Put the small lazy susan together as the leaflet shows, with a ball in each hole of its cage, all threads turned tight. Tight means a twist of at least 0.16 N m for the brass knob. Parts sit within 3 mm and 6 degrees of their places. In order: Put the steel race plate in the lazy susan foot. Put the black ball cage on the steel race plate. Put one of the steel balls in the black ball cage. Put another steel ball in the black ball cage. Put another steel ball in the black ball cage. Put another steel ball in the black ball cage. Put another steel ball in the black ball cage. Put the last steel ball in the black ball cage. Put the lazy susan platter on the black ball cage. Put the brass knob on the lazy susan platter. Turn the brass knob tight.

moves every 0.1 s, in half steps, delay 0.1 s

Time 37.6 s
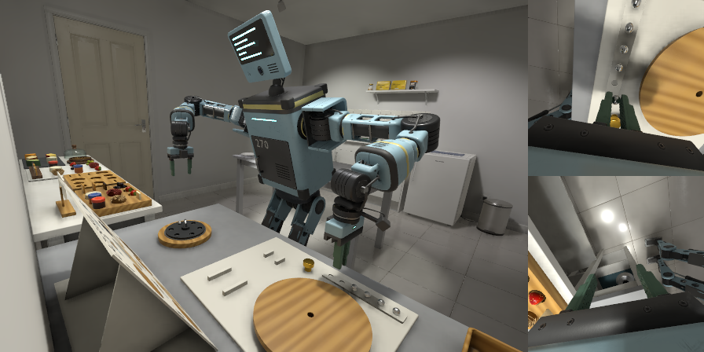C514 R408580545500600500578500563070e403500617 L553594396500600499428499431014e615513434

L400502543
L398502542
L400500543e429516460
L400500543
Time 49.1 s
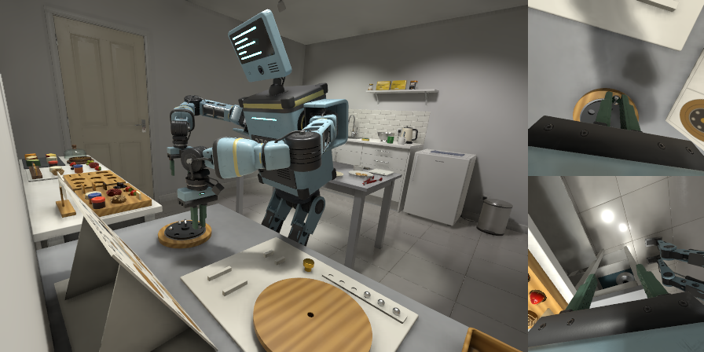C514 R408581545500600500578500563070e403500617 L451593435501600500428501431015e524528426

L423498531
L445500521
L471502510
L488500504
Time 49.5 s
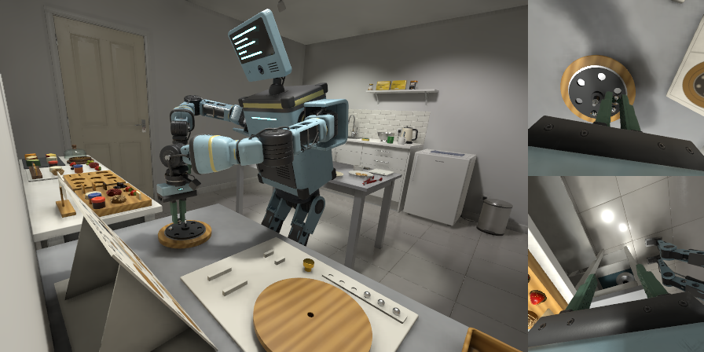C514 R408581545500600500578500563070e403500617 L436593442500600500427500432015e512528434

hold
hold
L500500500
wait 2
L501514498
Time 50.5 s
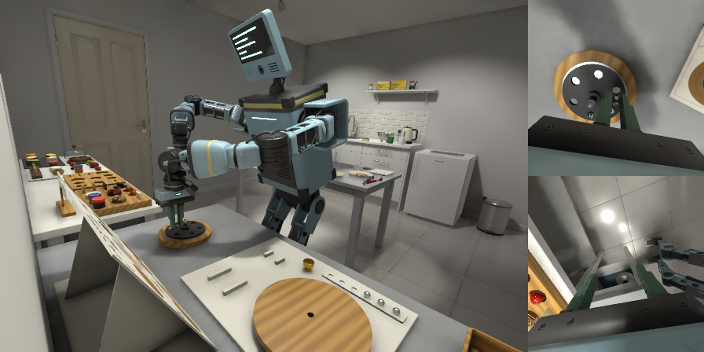C514 R408581545500600500578500563070e403500617 L436600442500600500427500432015e512532436

L502530501
L501516498
L500506500500500500514
hold
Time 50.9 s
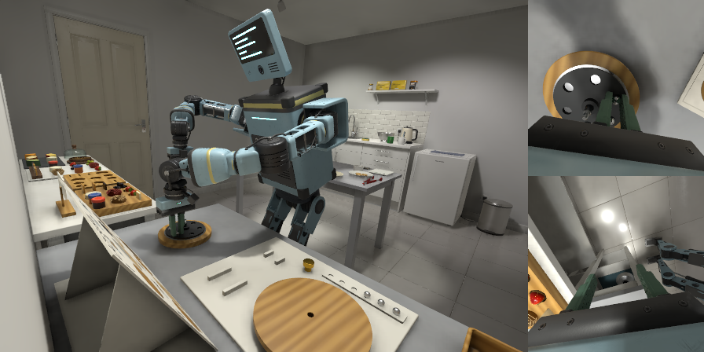C514 R408581545500600500578500563070e403500617 L436605441500600500427500432015e512535437

hold
hold
L500496500
L500474500
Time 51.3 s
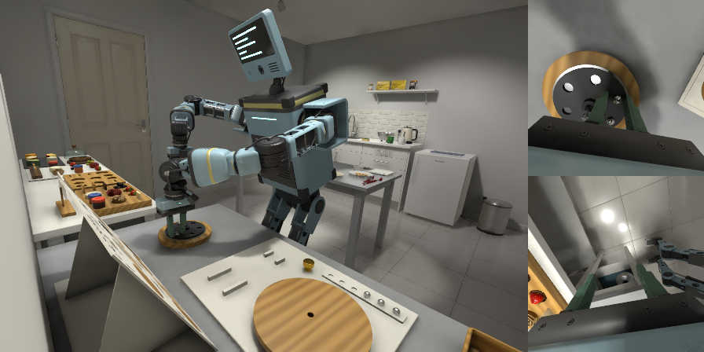C514 R408581545500600500578500563070e403500617 L436605442500600500427500432029e512535437

L504452498500500500505
L530446485e532466466
L563454472
L586476461
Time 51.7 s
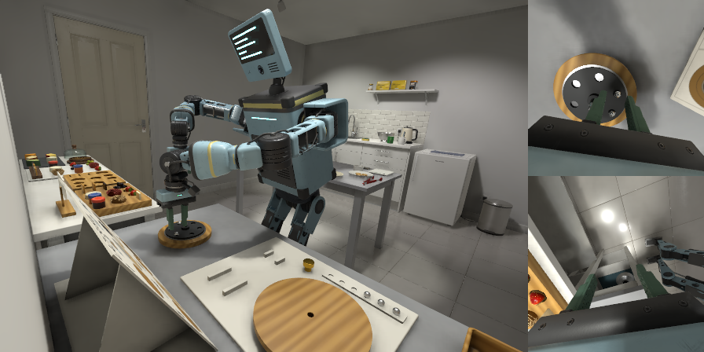C514 R407581545500600500578500563070e403500617 L440595440500600499427500432034e519529430

L598494456
L603504457
L603504457e599492464
L600504457e599488471
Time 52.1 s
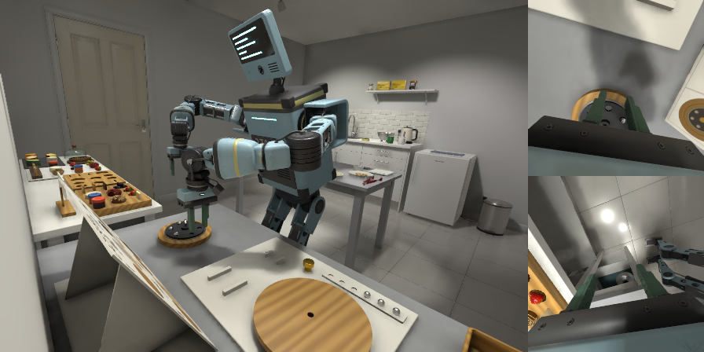C514 R408581545500600500578500563070e403500617 L461594430500600500427500432034e540528420

L601504456e599490478
L601504456e600490485
L601504456
L600504457
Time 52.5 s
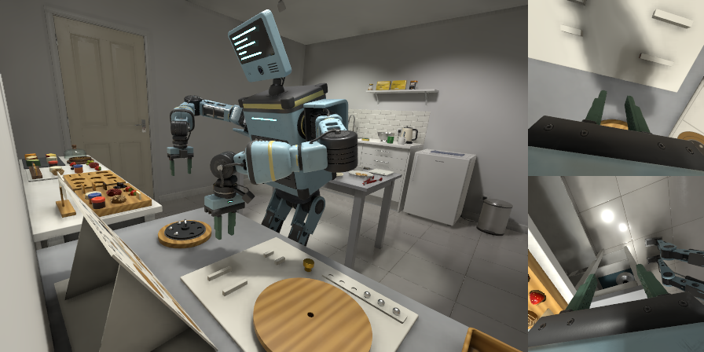C514 R408581545500600500578500563070e403500617 L483595420500600499427499432034e562525416

L601504456
L599504455
L601504456
L601502456
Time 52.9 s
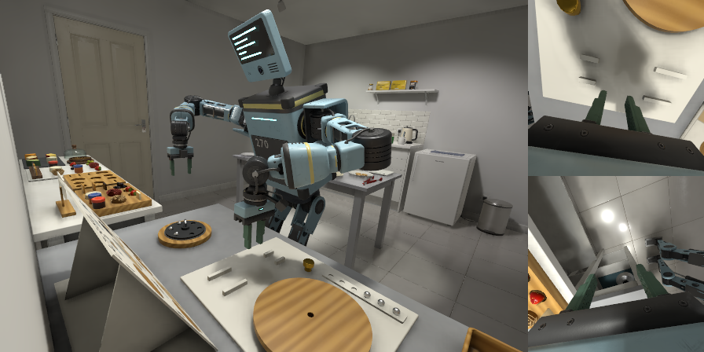C514 R408581545500600500578500563070e403500617 L505596411500600500427500432034e583523419

L601504456
L601504456
L599504455
L599504455
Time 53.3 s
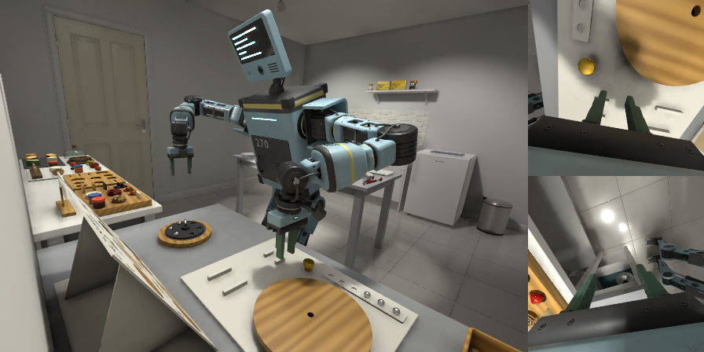C514 R408581545500600500578500563070e403500617 L528597401500600500427500432034e600519425

L601504456
L601504456
L601504456
L601504456
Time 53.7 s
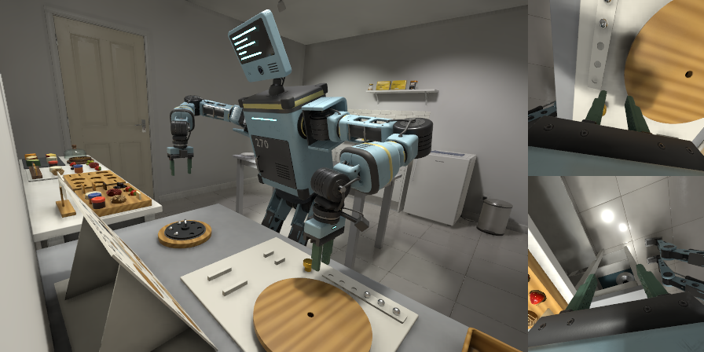C514 R408581545500600500578500563070e403500617 L550598391500600500427500432034e612515431

L596502457
L579502466
L555502475
L530502485
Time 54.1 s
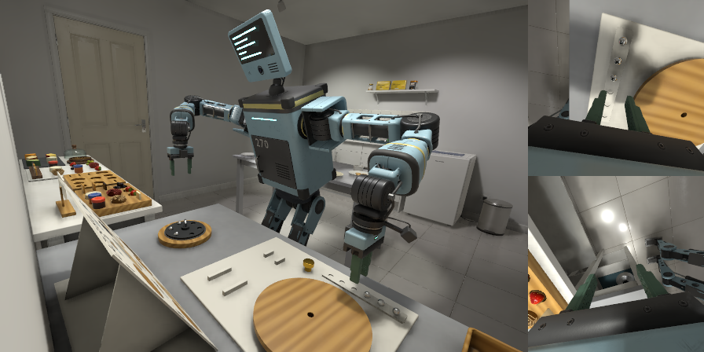C514 R408581545500600500578500563070e403500617 L568598383500600500427500432034e617512435

L513502494
hold
L502500501
hold
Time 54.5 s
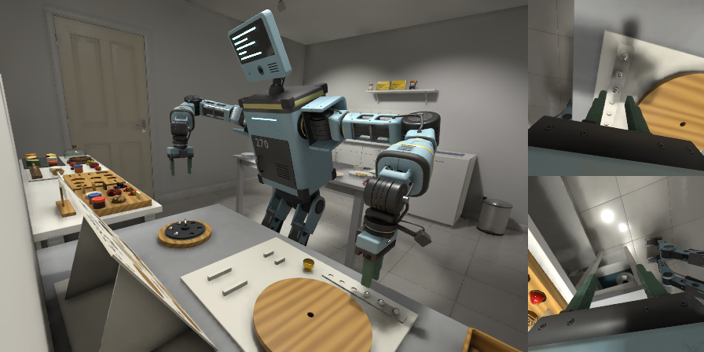C514 R408581545500600500578500563070e403500617 L571599381500600500427500432034e617512436

hold
hold
L499522502
L499542502
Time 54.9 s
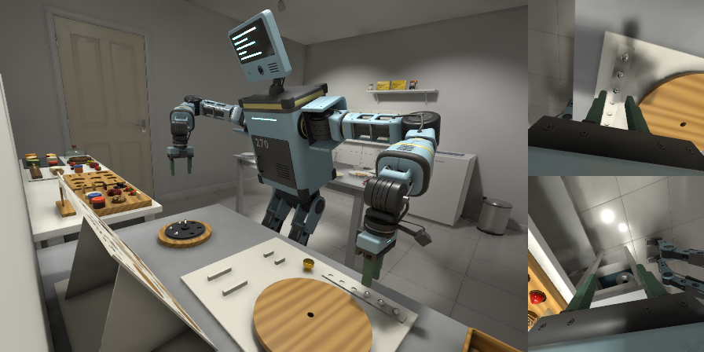C514 R408581545500600500578500563070e403500617 L571600381500600500427500432034e617512435

L500548500
L500542500
L499524502
L500506500
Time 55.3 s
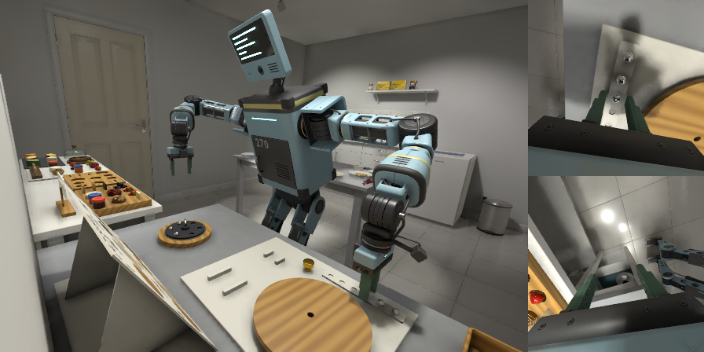C514 R408581545500600500578500563070e403500617 L571609382500600500427500432034e614514433

hold
L500500500500500500477
hold
hold
hold
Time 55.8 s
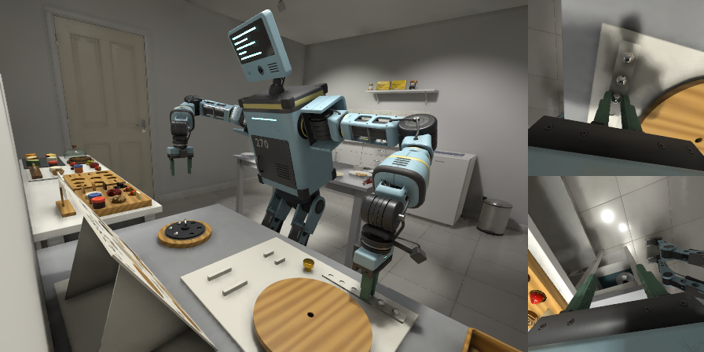C514 R408581545500600500578500563070e403500617 L571609382500600500427500432015e614514433

L500496500
L500476500
L497452501500500500495
L480434509e520492514
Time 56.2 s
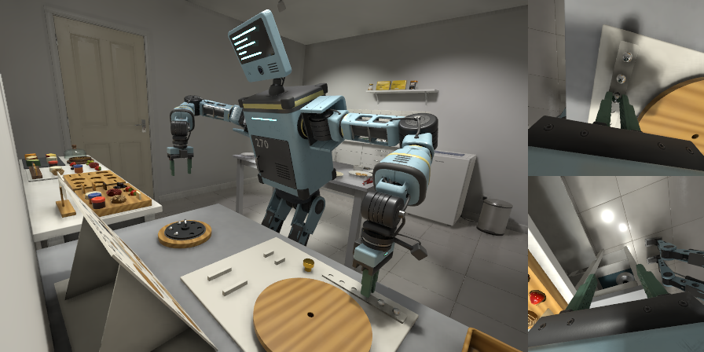C514 R408581545500600500578500563070e403500617 L571604382500600500427500432015e616513434

L460430520e513496510
L435454531e498502496
L414484542
L406502548
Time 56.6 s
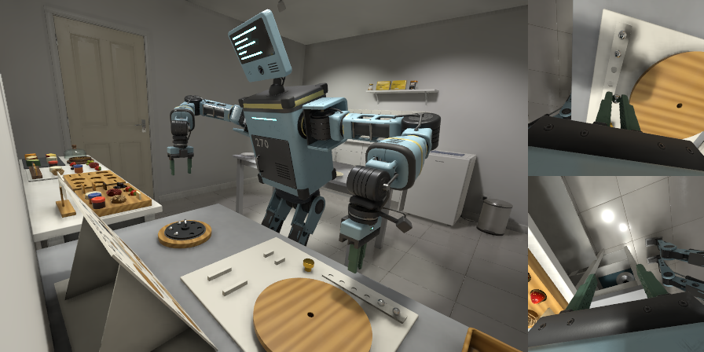C514 R408581545500600500578500563070e403500617 L558593388500600500427500432014e615513434

L404500547
L406498548
L406500548
L406500548
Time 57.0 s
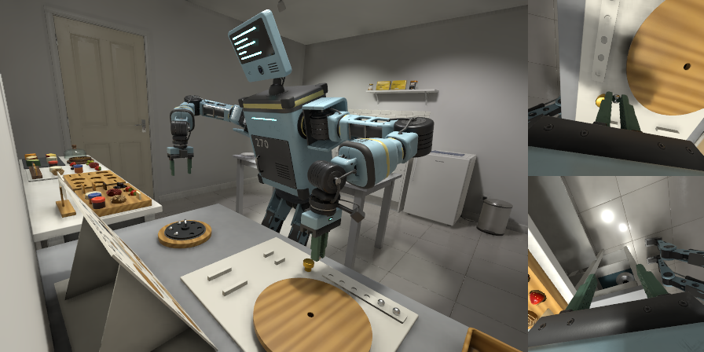C514 R408581545500600500578500563070e403500617 L537593399500600500427500432014e606517428

L404500547
L404500547e431514468
L406500548e427512470
L406500548e420514473
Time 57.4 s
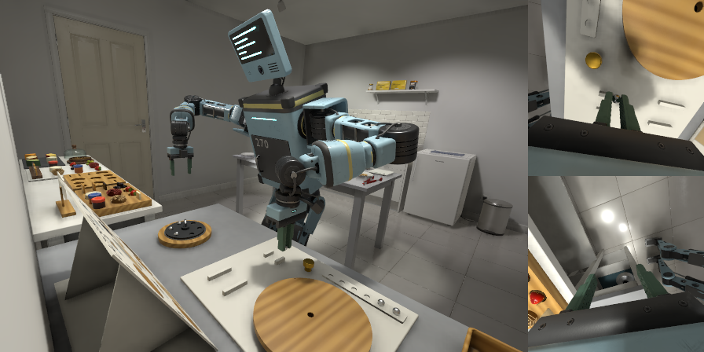C514 R408581545500600500578500563070e403500617 L516593409500600500427500432014e591520421

L406502548
L405498546
L407500547
L405500546
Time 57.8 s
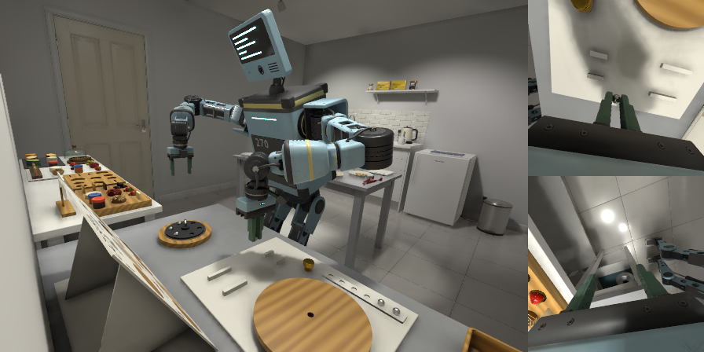C514 R408581545500600500578500563070e403500617 L496593420500600500427500432014e572524417

L404500547e403510498
L404500547e403506503
L406500548
L406500548
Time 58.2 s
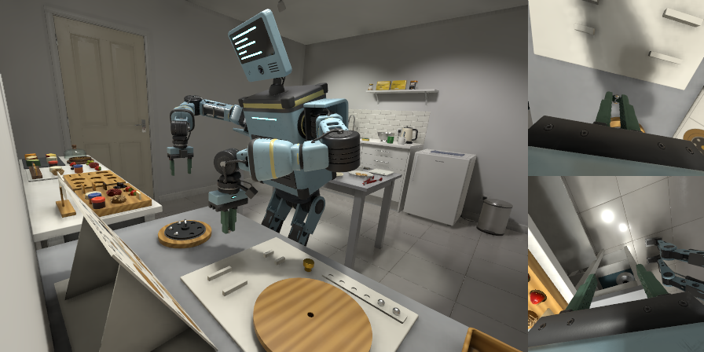C514 R408581545500600500578500563070e403500617 L475593430501600500427500432014e550527417

L405496546
L407500547
L410502546
L426500537e428500531
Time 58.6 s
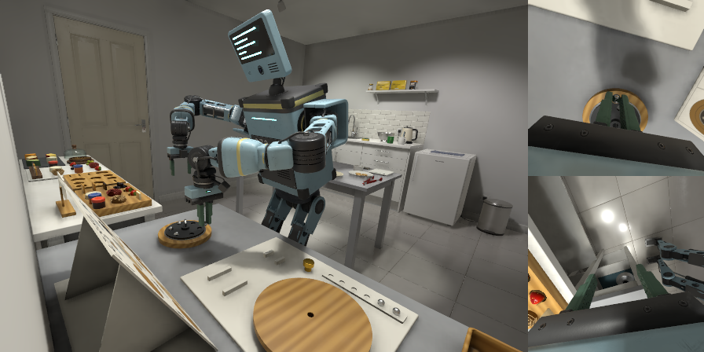C514 R408581545500600500578500563070e403500617 L454593441501600500427500432014e530529424

L448498525e451496524
L472498511e473498514
L490502506
hold
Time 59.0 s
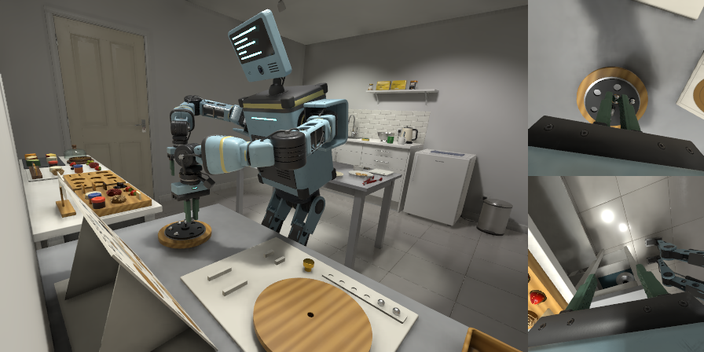C514 R408581545500600500578500563070e403500617 L447593444500600500427500432014e522529428

L500500500
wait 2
L500516500
L498532499
L498540499
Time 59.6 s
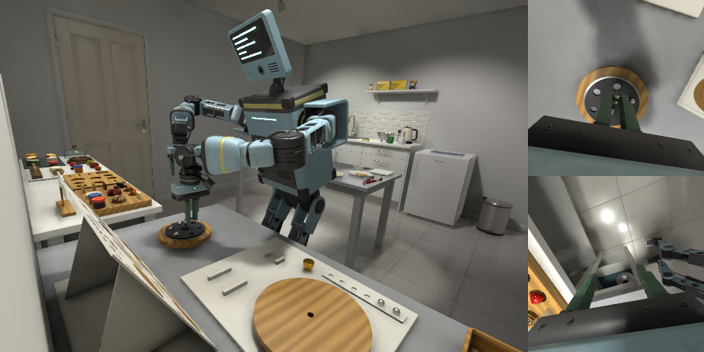C514 R408581545500600500578500563070e403500617 L447595445500600500427500432014e522531428

L498538499
L500538500
L498532499
L500518500
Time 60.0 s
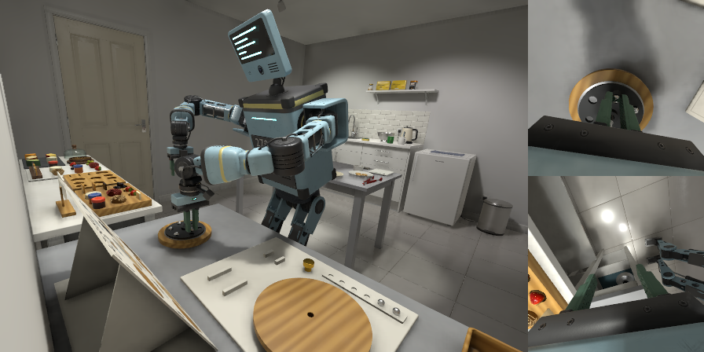C514 R408581545500600500578500563070e403500617 L447604444500600500427500432014e521535430

L500506500500500500514
hold
hold
hold
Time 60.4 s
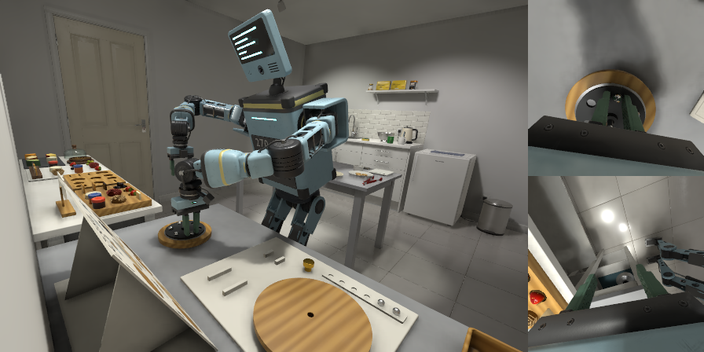C514 R408581545500600500578500563070e403500617 L447605444500600500427500432028e521535430

L498496499
L498476499
L505452496500500500505
L531444483e533466473
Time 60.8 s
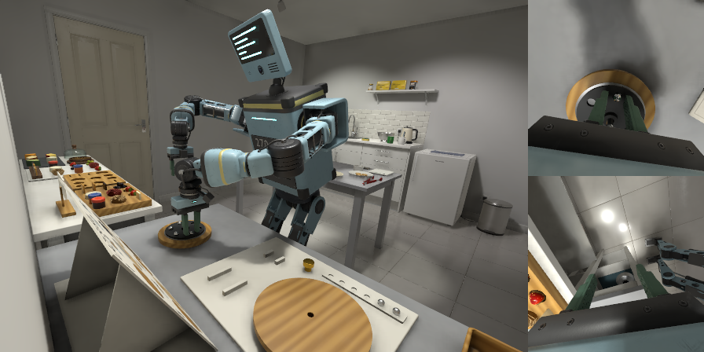C514 R408581545500600500578500563070e403500617 L446601444500600500427500432028e522533429

L560454470e559468463
L581476458e582482460
L593494450e594490463
L598506449e600494469
